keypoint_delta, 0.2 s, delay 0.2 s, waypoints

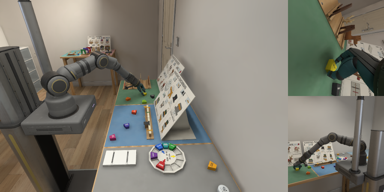R -12 587 1155, 45 88 -14, 30 0 95, 16, tips 13 18 104, 13 56 105, 5 36 55. Base. Camera 1386, -1 47 88, 100 2 0

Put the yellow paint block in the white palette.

R507455469498497497493498468t501515497i502486496m500501498 B500500500
